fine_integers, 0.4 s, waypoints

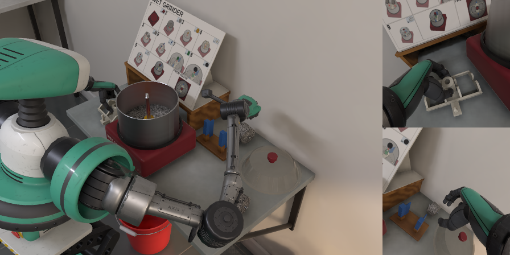R 628 -264 184, 24 22 -95, 97 2 25, 43, tips 15 18 124, 23 76 126, 7 75 125, -10 40 66, -22 39 60. L 534 234 51, 1 -38 -92, -98 18 -9, 26, tips 15 -23 124, 24 -65 125, 6 -65 125, -10 -40 59, -21 -39 53. Base. Camera -284 -747 1050, 60 45 -67, 60 -80 0
62843,-26380,18403,21297,22244,5057,4255,1530,1792,12431,2340,7562,12583,682,7532,12528,-1019,4018,6577,-2164,3867,5958,53366,23397,5096,18206,-22142,4519,2614,1457,-2347,12396,2403,-6462,12535,585,-6461,12512,-953,-3993,5927,-2113,-3941,5326,0,0,0

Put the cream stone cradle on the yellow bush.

62827,-26385,18415,21296,22244,5060,4276,1518,1750,12431,2338,7574,12585,680,7536,12525,-1025,4023,6580,-2139,3864,5964,53358,23460,11584,18206,-22152,4529,1148,1651,-4097,11996,2203,-5510,12235,585,-5611,12213,-1004,-4136,5700,-2097,-4027,5156,3,-6,-3
